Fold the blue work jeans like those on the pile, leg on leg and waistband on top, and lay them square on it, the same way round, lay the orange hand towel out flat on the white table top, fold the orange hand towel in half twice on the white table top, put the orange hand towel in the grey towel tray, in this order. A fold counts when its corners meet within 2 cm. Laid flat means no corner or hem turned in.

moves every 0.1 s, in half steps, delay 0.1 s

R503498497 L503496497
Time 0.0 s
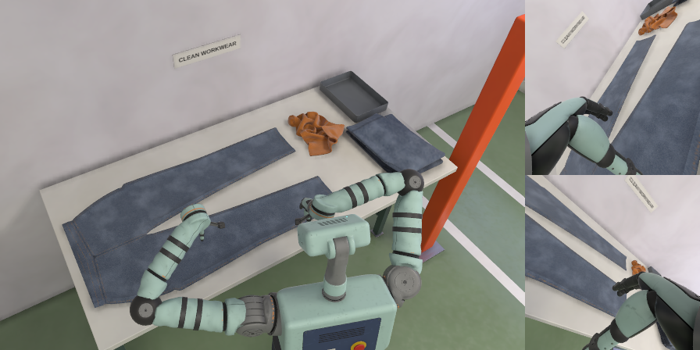C548 R543826491500600500479500598080t513490603i518589604m503590605e619776489 L453827480500600500521500402081t513510603i518411604m503410605e424812396

R503502500 L501502499
R501516501e498522510 L503516500e498522507
R501532501e495540515 L501532501e495546515
R501544504497500500500e495550521 L500544503497500500500e493562520
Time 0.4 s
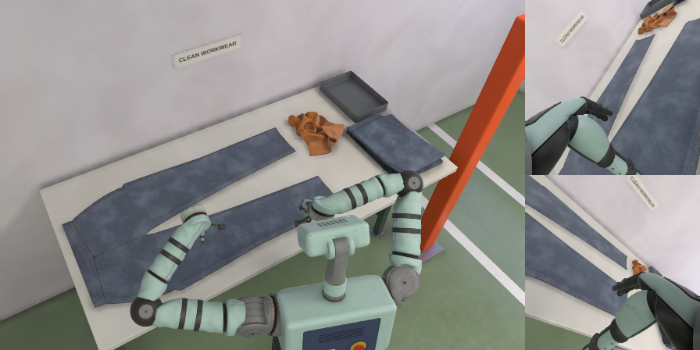C548 R543830491500600500479500598080t513490603i518589604m503590605e619778490 L453831479500600500520500402081t513510603i518411604m503410605e424814397

R501550504e493550520 L500550503e494564517
R501548499e493550520 L503548500e494566517
R502542496e492552521 L504542496e495568521
R503540500e492552521 L504534496e495562521
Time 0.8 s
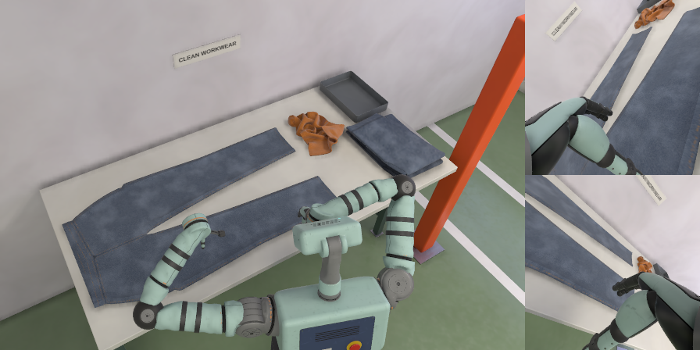C548 R542841492500600498479502598080t513490603i518589604m503590605e618789495 L452843481500600499521499402081t513510603i518411604m503410605e423829400

R501548507496500498500e493558525 L503532497e496556520
R499568517492500497500e493572534 L503538497e496560520
R498580521490500498500e492582539 L503540497e495564521
R498580521490500498500e492582539 L500536497e495562521
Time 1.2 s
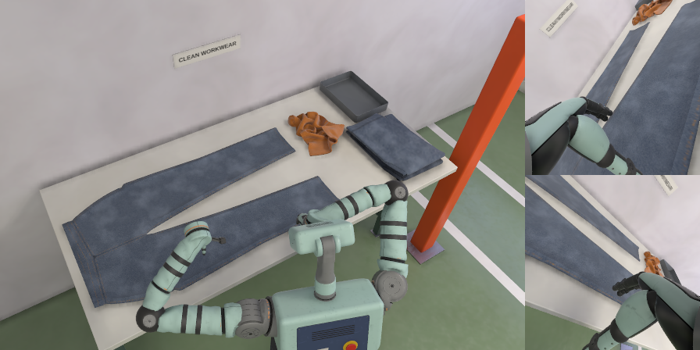C548 R542856495502600494479506598080t513490603i518589604m503590605e616802500 L452852480500600499521499402081t513510603i518411604m503410605e421844405

R498572518492500500500e493578536 L502530496e495556521
R498554513494500500500e494568529 L505518493e498546521
R501528504497500500500e496544520 L505504490501500501500e498528515
Re500518508 L503494492
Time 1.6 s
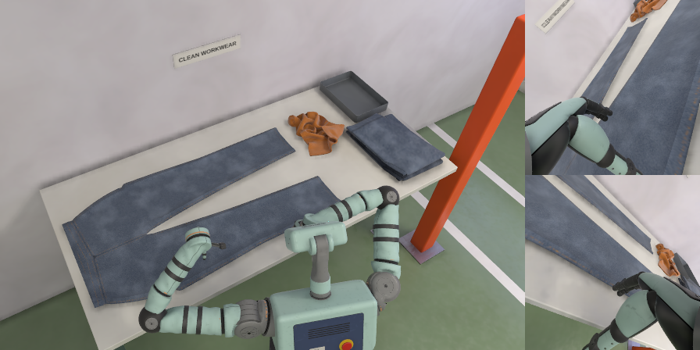C548 R541871498503599488479512597080t513490603i518589604m503590605e614819508 L452859480500600499521499402081t513510603i518411604m503410605e420857409

R503496497500500500500
hold
hold
R501502501
